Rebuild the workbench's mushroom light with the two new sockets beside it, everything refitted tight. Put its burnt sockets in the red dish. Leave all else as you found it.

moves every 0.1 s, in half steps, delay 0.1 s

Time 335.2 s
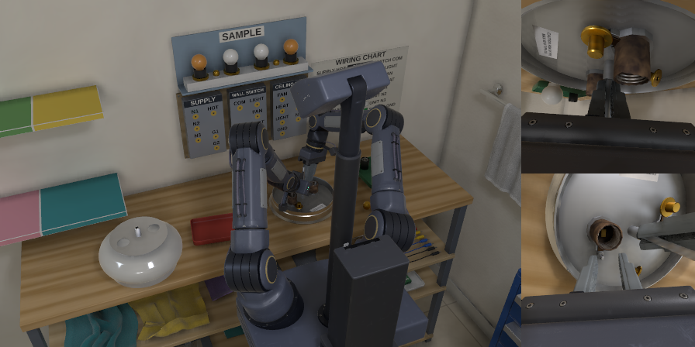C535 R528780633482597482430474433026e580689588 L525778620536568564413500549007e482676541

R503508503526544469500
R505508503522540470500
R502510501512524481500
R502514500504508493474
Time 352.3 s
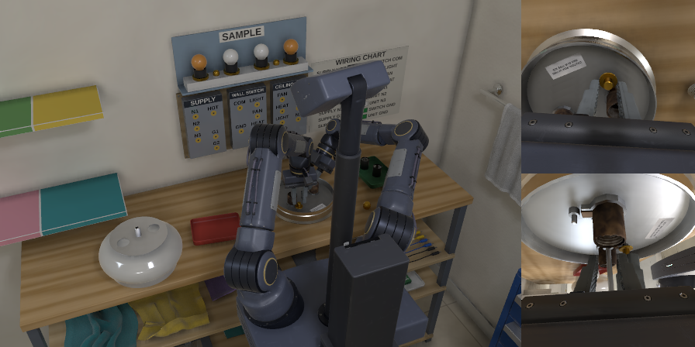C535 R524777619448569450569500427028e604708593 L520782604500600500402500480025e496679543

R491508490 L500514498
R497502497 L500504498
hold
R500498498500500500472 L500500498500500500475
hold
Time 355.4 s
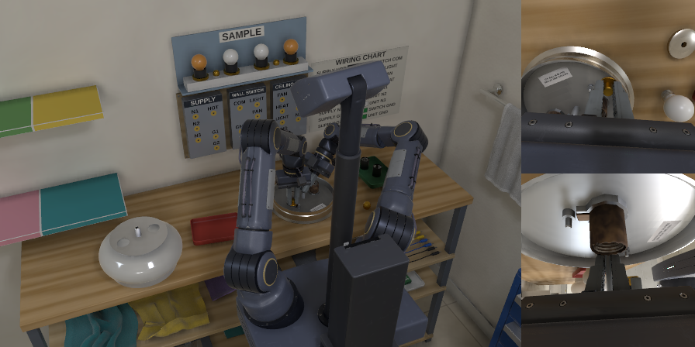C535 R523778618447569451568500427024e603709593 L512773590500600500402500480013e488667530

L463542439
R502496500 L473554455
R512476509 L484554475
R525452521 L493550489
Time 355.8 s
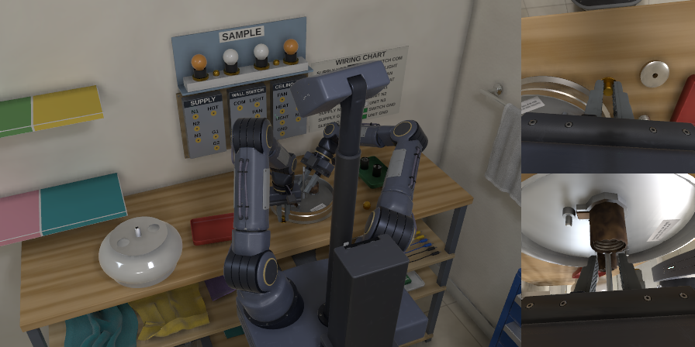C535 R523777618448570451569500427028e604708592 L505783579500600500402500480013e486667530

R534434531 L499540496
R537432534500508500503 L499528496
R533446537504544493500 L500514498
R533464544508584484504
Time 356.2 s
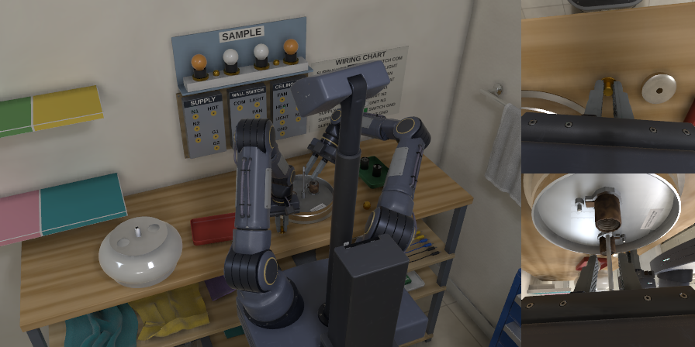C535 R531764626445570455563500423028e608700588 L504791578500600500402500480013e487669534

R540482548508604480500
R547496551506606480500
R554504553501606479500
R557506552497608478504
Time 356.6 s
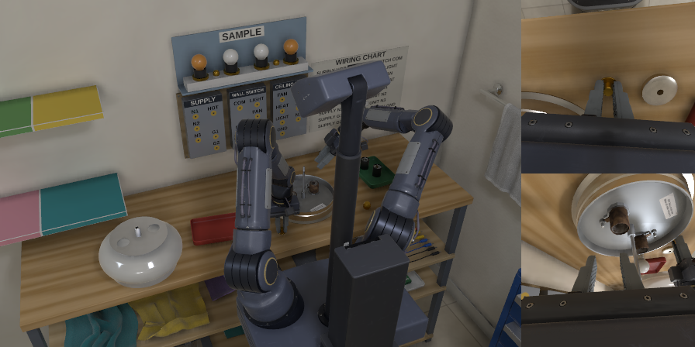C535 R541761637441581504492499400032e612680571 L504791578500600500402500480013e487670534

R556506546492604481500
R560506544490604482500
R559508542486602485500
R559508540483604488503
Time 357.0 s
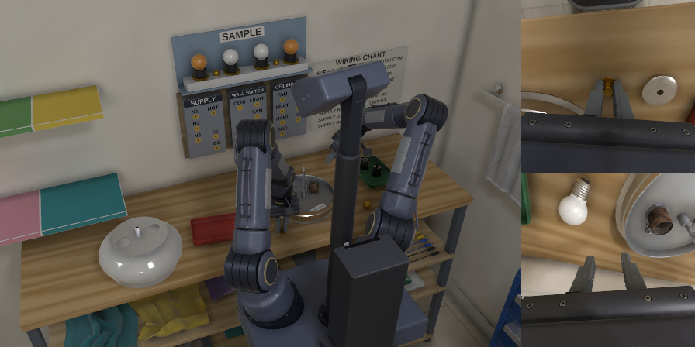C535 R554763647470589534424499435036e598670566 L504791578500600500402500480013e487670534

R560510537480606492500
R559510533478606495500e432516534
R558512529479606499500
R556512528480606503504
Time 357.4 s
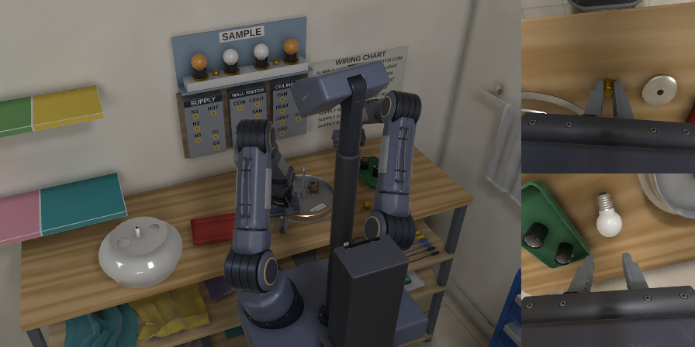C535 R567765655502595530400499510039e583672572 L504791578500600500402500480013e487670534

R552512527481606508500
R550512527482608512500
R548512528485606516500
R546512530488608519503
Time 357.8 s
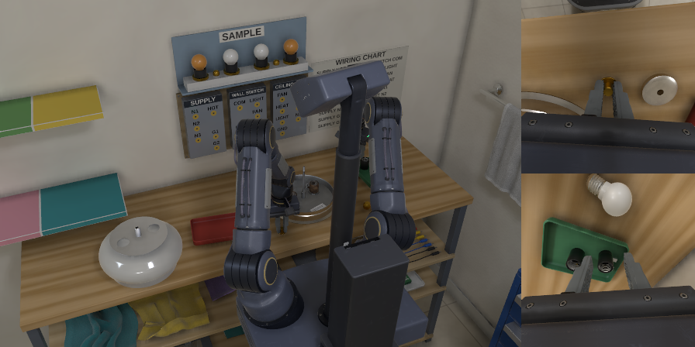C535 R579768662512599510438500578043e577684584 L504791578500600500402500480013e487670534

R544512531494604520500
R540510530498594517500
R525506519499562513500
R508502506501524506500
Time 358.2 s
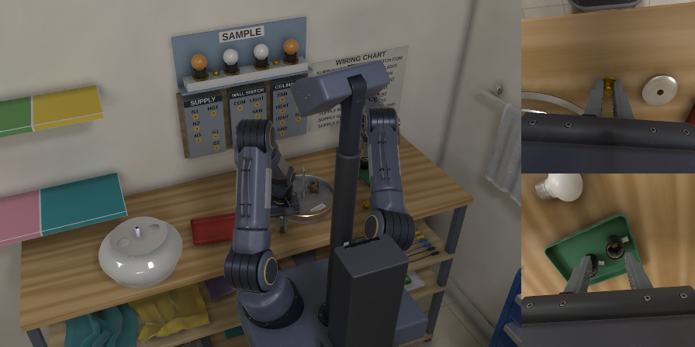C535 R588771668501600500506500600046e581697592 L504791578500600500402500480013e487670534

R500496498
hold
L500498498
R500498498
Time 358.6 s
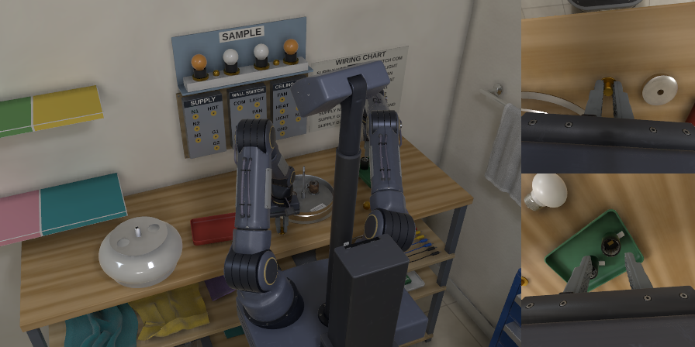C535 R588771669500600500510500599046e582696592 L504791579500600500402500480013e487670534

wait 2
R496518501500502500500 L500500498500500500511
R493538506500504500500
R495546505
R496542501500502500500
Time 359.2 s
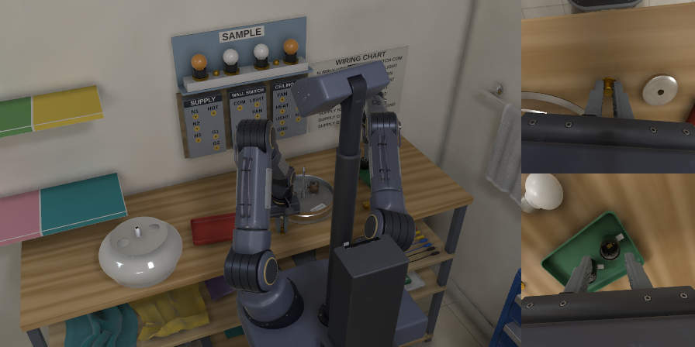C535 R587777670500600500512500599046e581700594 L504791579500600500402500480013e487670534

R497538497
R499528496500500500482 L499494496
R500514498 L498472499500494500500
L499448502500482500507
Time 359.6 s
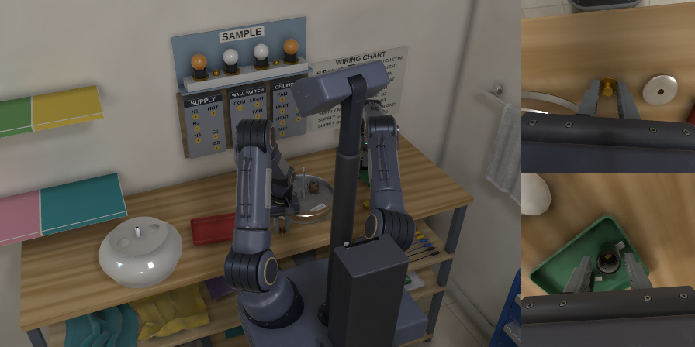C535 R587784670500600500512500599046e581703595 L504790578500600500402500480024e487668533

L507428519502450500500
L513424538500420500506
L519434561500404500500
R500498498500500500494 L523452579500400500506
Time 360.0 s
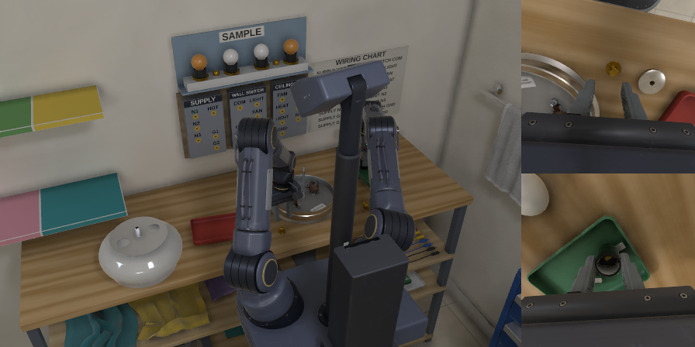C535 R587784670500600500512500599033e581703595 L506775585500600500420500440037e492665528

L525468587500402500500
L527476588500404500503
L525482580500412500500
L519488563502430500500
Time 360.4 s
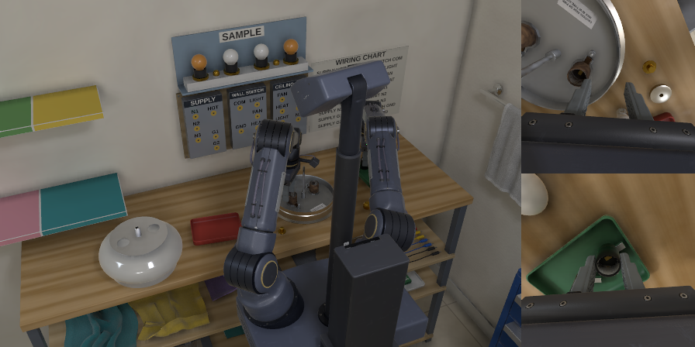C535 R587785670500600500512500599033e581703595 L512768604500600499481499402046e503674536

L509494537502458501500
hold
hold
hold
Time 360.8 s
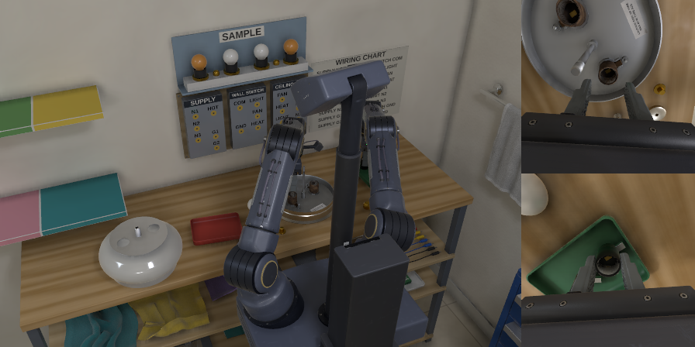C535 R587784670500600500512500599033e581703595 L514767611499600499507499400046e506678539

hold
R499498496
L499498496
R499496496
hold
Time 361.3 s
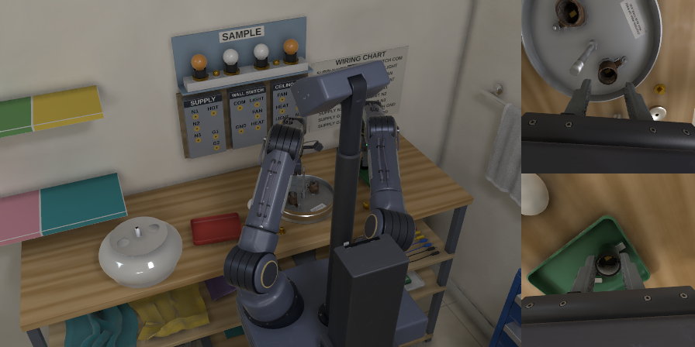C535 R587784670500600500512500599033e581703595 L514767611499600500506500400046e506678539

hold
hold
L498518499
L498538499
L500546498
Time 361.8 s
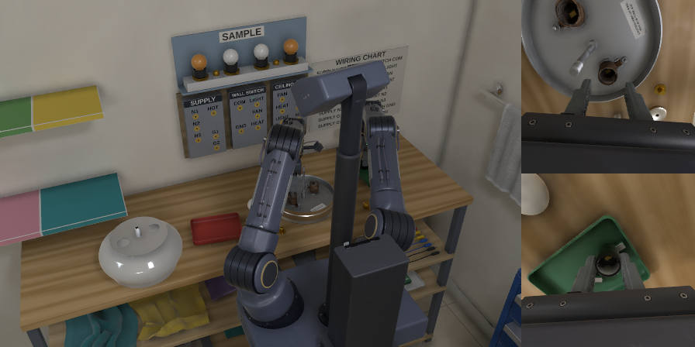C535 R587784670500600500512500599033e581703595 L514770611499600500506500400046e506679540

L500546498
L498536499
L497528497
L500514498
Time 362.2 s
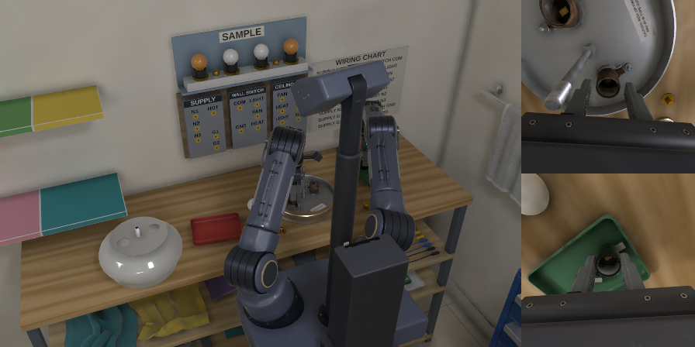C535 R587784670500600500512500599033e581703595 L514779611499600500506500400046e507682543

hold
L500498498
L499498496500500500482
hold
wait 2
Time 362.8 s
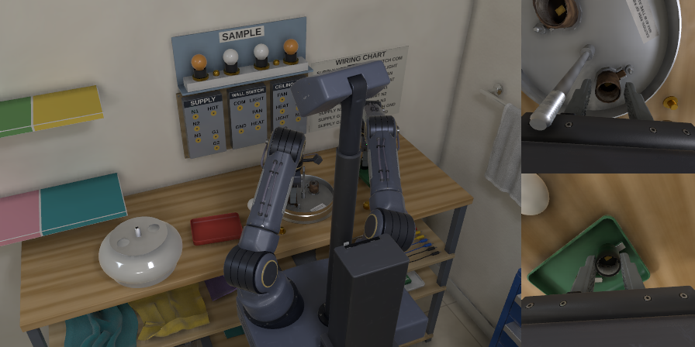C535 R587784670500600500512500599033e581703595 L514780611499600500506500400046e507683543

hold
hold
hold
L498498499500500500494
hold
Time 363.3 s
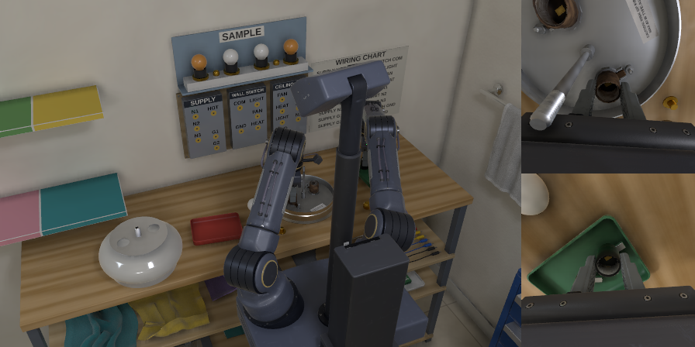C535 R587784670500600500512500599033e581703595 L514780611499600499506499400033e507683543

hold
hold
L499474496
L495450495502502500500
L470436485502518500500
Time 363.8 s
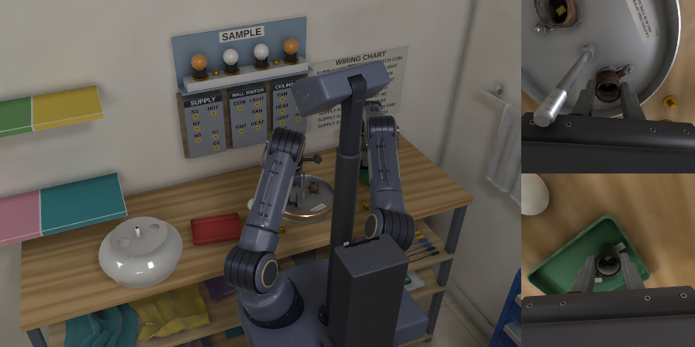C535 R587784670500600500512500599033e581703595 L514777611499600500506500400033e506680541

L442436473500534500500
L421450463498542499500
L410462458498544499500
L407474456500542500500
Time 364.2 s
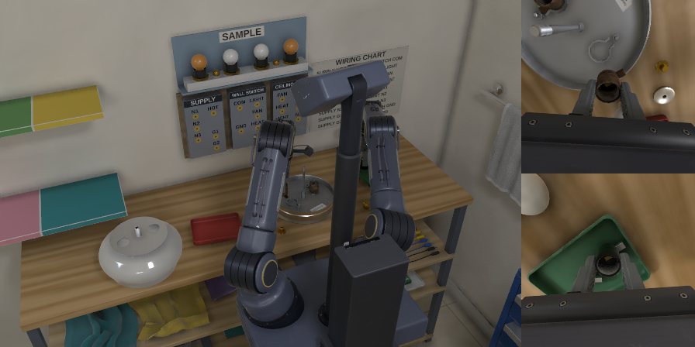C535 R587784670500600500512500599033e581703595 L501765605500600500481500402033e494670534

L407482456500542502500
L405488453500544500500
L405494455500544500500
L403498455500544500500
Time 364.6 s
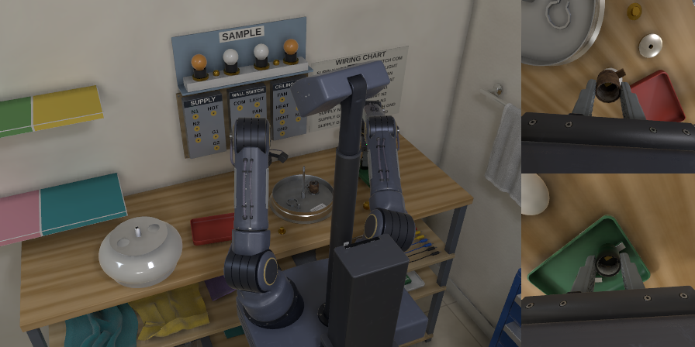C535 R587784670500600500512500599033e581703595 L481762596500600500451500413033e480664526

L403504455500544500500
L405510455498544500500
L406514456500544502500
L405522455500544502500
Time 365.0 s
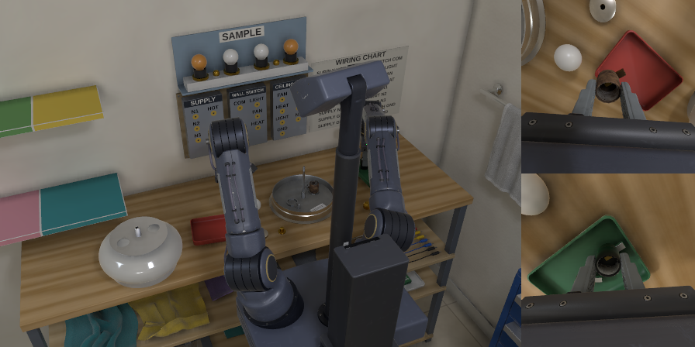C535 R587784670500600500512500599033e581703595 L460764587500600500425500434033e466662520

L412530457500542500500
L428538466500538500500
L447540474500532500500
L472526486500520500500
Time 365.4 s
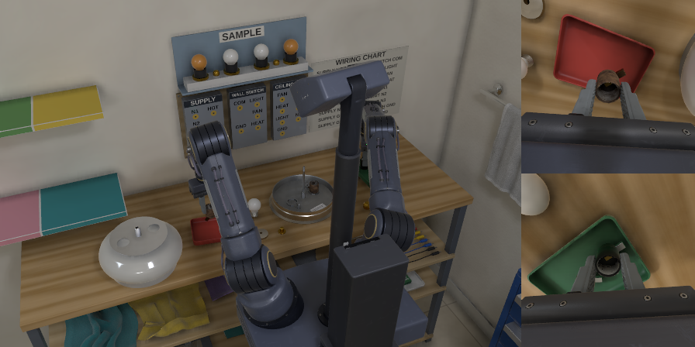C535 R587784670500600500512500599033e581703595 L442771579500600500409500459033e457664519

L490508494
hold
hold
hold
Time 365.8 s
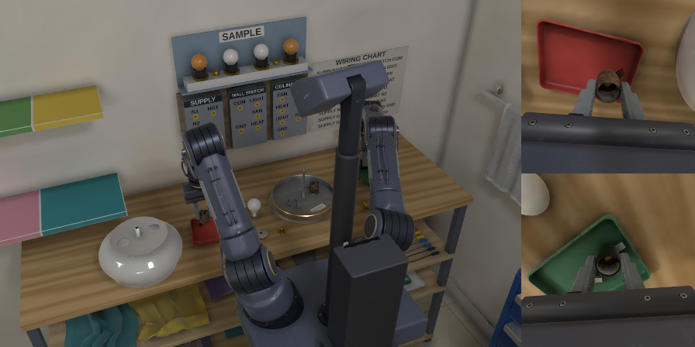C535 R587784670500600500512500599033e581703595 L440773578500600500406500465033e456665519

hold
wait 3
L501516498
L501532498
L501540498
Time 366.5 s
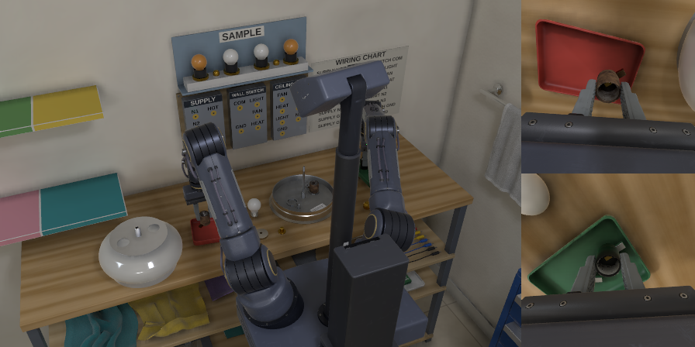C535 R587784670500600500512500599033e581703595 L440777578500600500406500465033e456666521

L500536498
L500532498
L500526498
L501514498
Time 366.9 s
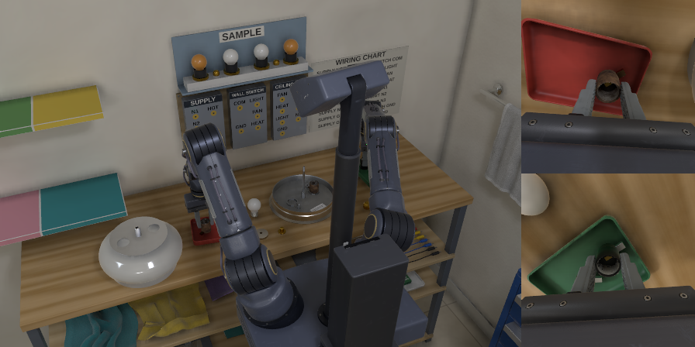C535 R587784670500600500512500599033e581703595 L440784578500600500406500465033e455669525

hold
L500500498
hold
L500500498500500500513
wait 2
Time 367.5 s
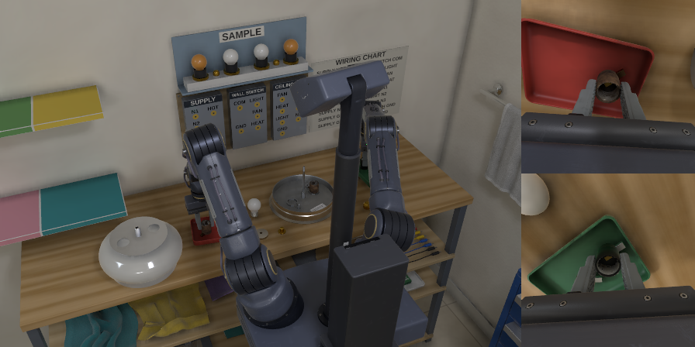C535 R587784670500600500512500599033e581703595 L440784578500600500406500465038e455669525

hold
L500494498
L500470498500502500500
L504444501500506500500
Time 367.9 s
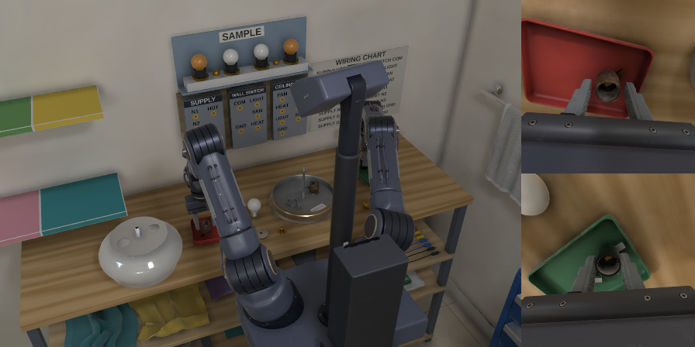C535 R587784670500600500512500599033e581703595 L440782578500600500406500465046e455668524

L523432517500522500500
L541438535500538500500
L559456552500544500500
L570474564500546500500
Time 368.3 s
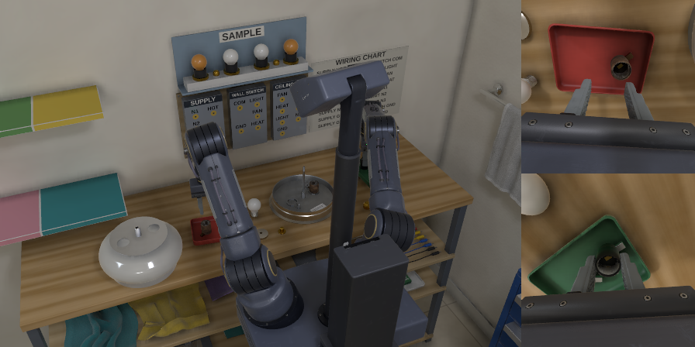C535 R587784670500600500512500599033e581703595 L448770585500600500401500488046e458666522

L576488568500546500500
L575492567500546500500
L575494565500544500500
L577496566502544500500
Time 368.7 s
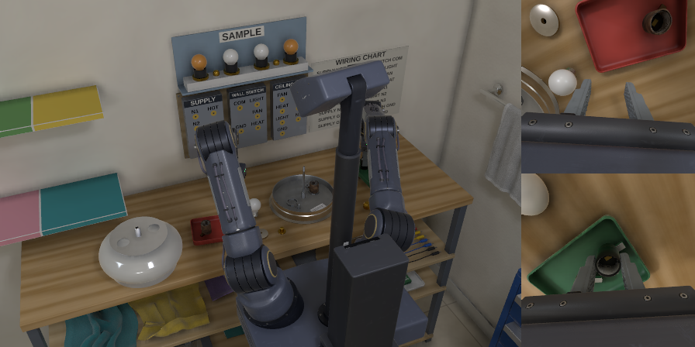C535 R587784670500600500512500599033e581703595 L465768601500600499403500523046e463671532

L577496566502546500500
L577496564502546500500
L578498562500544500500
L578498560500544500500
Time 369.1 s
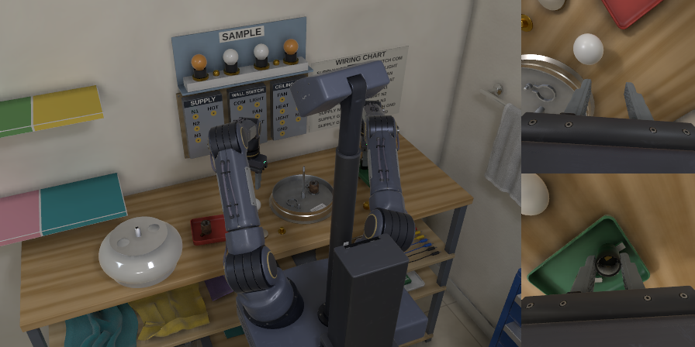C535 R587784670500600500512500599033e581703595 L482767615500600500416500555046e471679543

L580498559502544500500
L583498556502544500500
L586500552502546500500
L589500547500546500500
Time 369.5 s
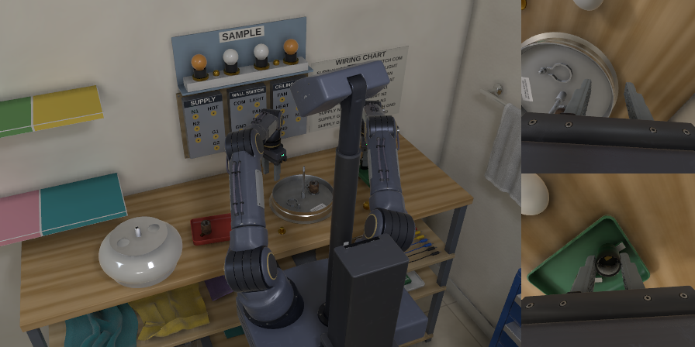C535 R587784670500600500512500599033e581703595 L501767628500600500440500580046e481691553

L591498536500544500500
L595498527502544500500
L596498508502544500500
L593498486501542498500
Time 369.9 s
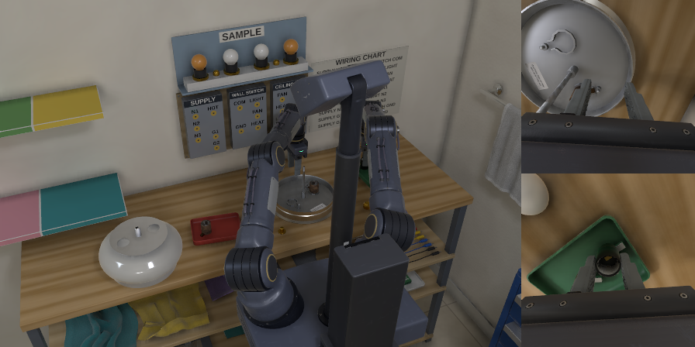C535 R587784670500600500512500599033e581703595 L522767634499600500470500595046e497706559

L577498468501538498500
L554498459502532500500
L528498469500518500500
L509498486500506500500
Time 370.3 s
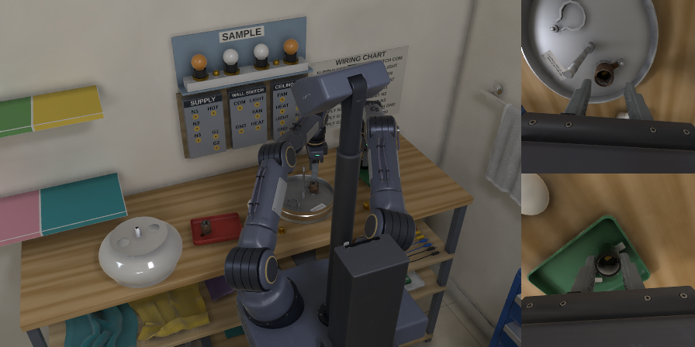C535 R587784670500600500512500599033e581703595 L535767628500600500493500600046e501701556

hold
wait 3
L497498497
L495496497
hold
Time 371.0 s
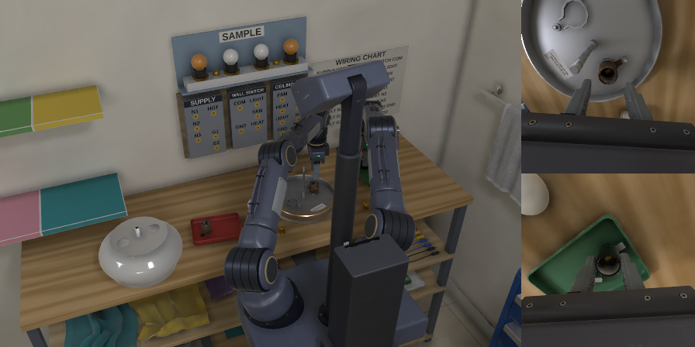C535 R587784670500600500512500599033e581703595 L535767627500600500493500600046e501701556

hold
hold
L499520496
L499540496
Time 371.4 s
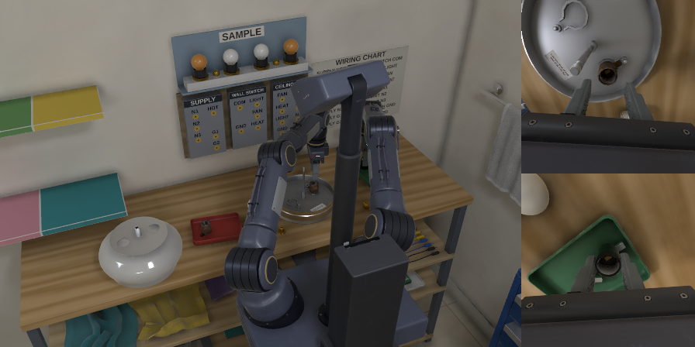C535 R587784670500600500512500599033e581703595 L535769627500600500493500600046e501701556

L499548496
L499544496
L499538496
L497526497
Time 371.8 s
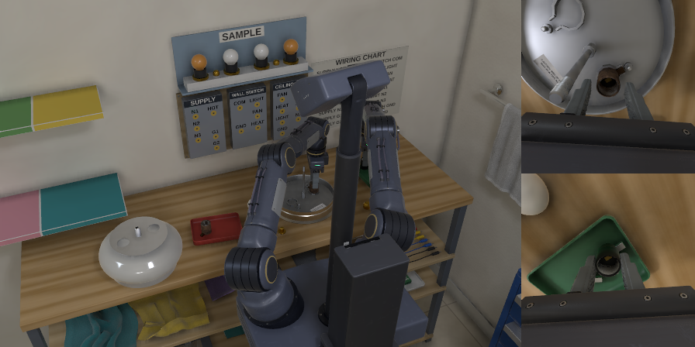C535 R587784670500600500512500599033e581703595 L535778627500600500493500600046e501704558

L497514497
hold
hold
L499498496500502500482
hold
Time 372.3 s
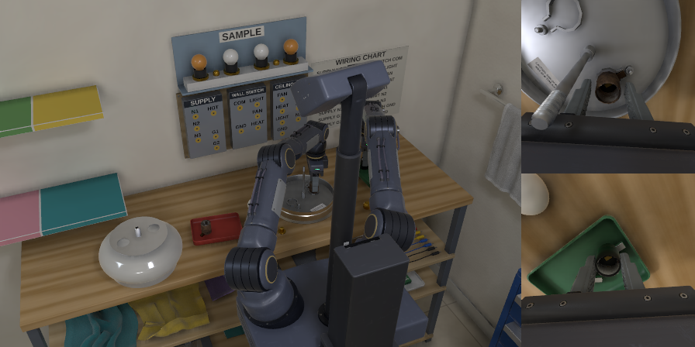C535 R587784670500600500512500599033e581703595 L534780627500600500493500600046e500704558

hold
hold
hold
hold
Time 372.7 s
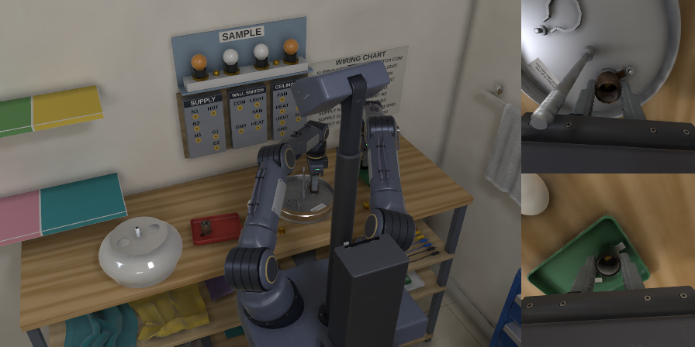C535 R587784670500600500512500599033e581703595 L534780627500600500494500600033e500704558

L500498498
L500498498500500500494
hold
hold
R499468496502496500500 L499474496
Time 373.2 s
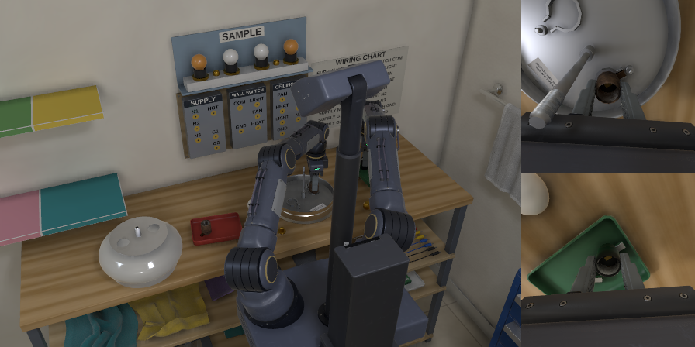C535 R587784670500600500512500599033e581703595 L534780627500600500494500600033e501705558

R495438495502486500500 L496448501501496498500
R471426480500452500500 L479430515501478498500
R445436466500416498500 L458428532500460500500
R424456456500400498500 L434436532500452500500
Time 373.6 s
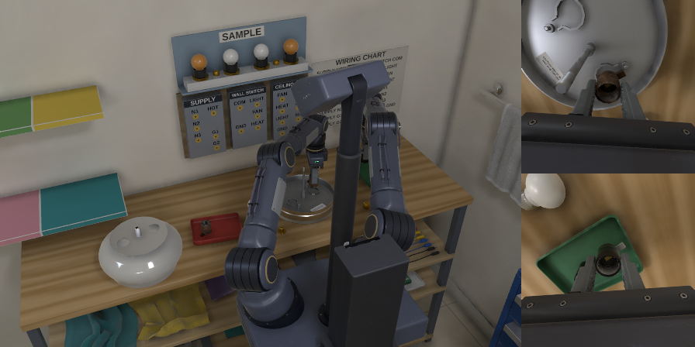C535 R583773668500600500487500599033e580693590 L532769630500600500483500599033e500704558

R410476447500396500500 L414448518500448500500
R405488444500396500500 L401464497500448500500
R404492442500396500500 L399476474500448500500
R406496442500396500500 L403484453500450500500
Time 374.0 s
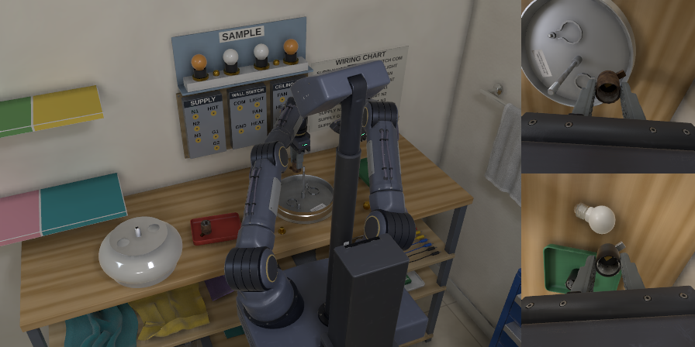C535 R564768657500600501421500561033e576682582 L513760633500600500447500585033e489696556

R409496443500398500500 L408492441500450500500
R406496442500396500500 L411496435500448502500
R408498441500400500500 L418500431498450500500
R410500439500398500500 L419504427498450500500
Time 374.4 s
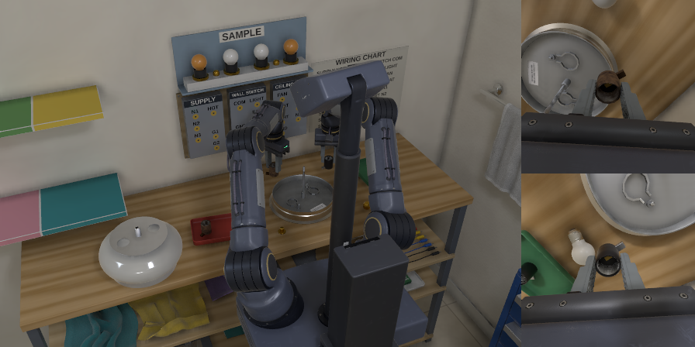C535 R544768645500600500401500489033e573677578 L494758621500600501419499559033e475680544

R411500437500398500500 L422508424500450500500
R412500432500396500500 L424510421500450500500
R417500427500396500500 L426510421498450500500e475460446
R428500422500400500500 L428514422498450500500e480466449
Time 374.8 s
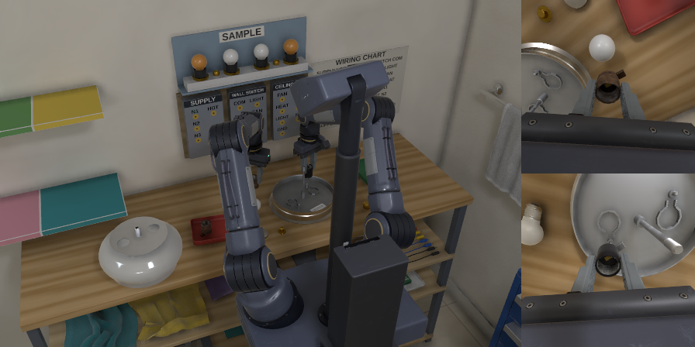C535 R525768632500600500437500422033e570676576 L477761605500600501403500524033e468669531

R439500416500402500500 L428518422500450500500e478472452
R464500418500410500500 L428524422500450500500
R489500427500424500500 L433530425500450500500
R502500454498456500500 L449540442500456500500
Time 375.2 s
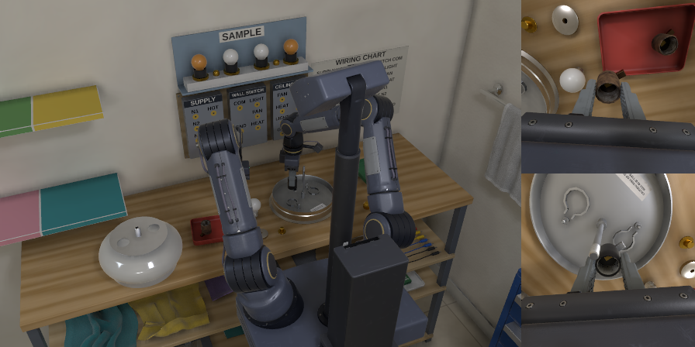C535 R514769614500600500502500400033e571672573 L461765588500600500401500487033e463664521

L464546459498462500500
L481532480498478500500
R502498500500500500500
R501498498
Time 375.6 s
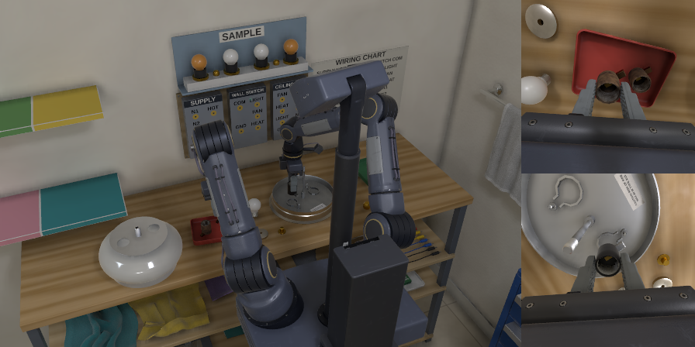C535 R514769611500600499516499401033e572672573 L454773581500600500407500464033e462664521

hold
hold
hold
R502498500 L504500499
hold
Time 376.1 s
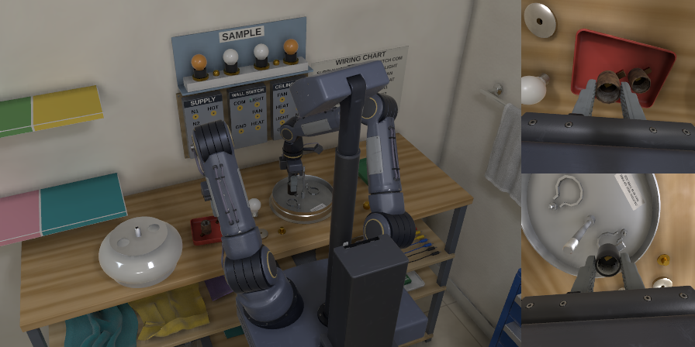C535 R514769611500600500516500401033e572672573 L454773581500600500406500465033e462664521

R502500500
L502498500
hold
hold
